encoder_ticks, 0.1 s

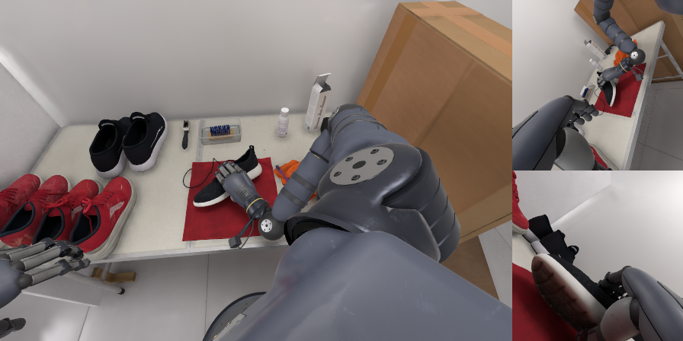R joints 43 60 -114 118 -57 -96 112, 429 -297 53, 74 -30 -60, 64 5 77, 60, tips 18 7 127, 21 81 126, 4 83 127, -13 87 122, -28 87 109. L joints 65 63 -59 137 93 -56 -20, 368 100 263, 18 -15 -97, -6 98 -17, 88, tips 15 5 124, 21 -99 125, 4 -98 125, -13 -99 122, -27 -95 107. Torso joints 625. Camera 98 -57 629, 39 -46 -80, -76 -65 0
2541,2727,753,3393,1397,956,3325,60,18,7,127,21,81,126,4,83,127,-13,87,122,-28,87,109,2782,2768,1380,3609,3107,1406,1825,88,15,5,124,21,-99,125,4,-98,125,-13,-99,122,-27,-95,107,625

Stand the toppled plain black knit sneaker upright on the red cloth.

2534,2729,751,3406,1389,946,3317,56,18,9,127,21,80,126,4,82,126,-13,88,122,-28,89,109,2782,2768,1380,3609,3107,1406,1825,88,15,5,124,21,-98,125,4,-99,125,-13,-99,122,-28,-99,105,625
